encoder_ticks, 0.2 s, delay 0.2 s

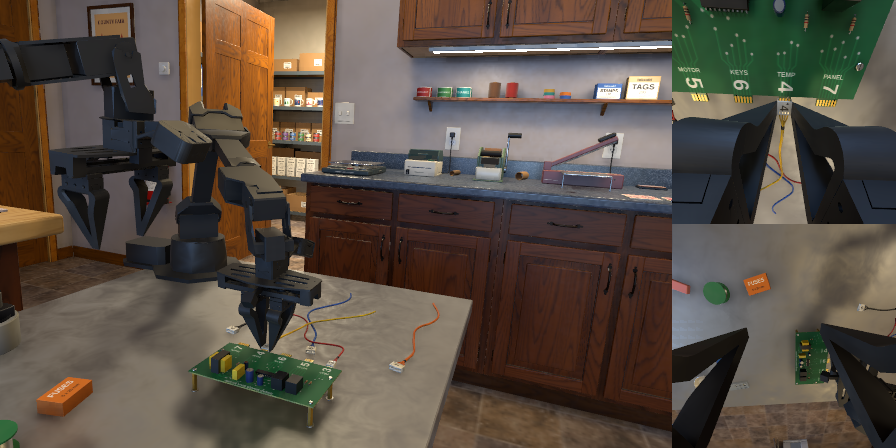R joints 62 34 42 5 103 66, 283 -12 211, -7 4 -100, 6 100 4, 66. L joints 46 37 71 -3 75 131, 419 117 38, 0 7 -100, -100 9 1, 12. Camera 685 -440 339, -29 94 -20, 95 30 4
2756,2435,2530,2103,3224,2803,66,2567,2469,2851,2018,2906,3540,12

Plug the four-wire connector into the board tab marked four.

2756,2435,2530,2103,3224,2803,66,2570,2469,2850,2017,2901,3546,8
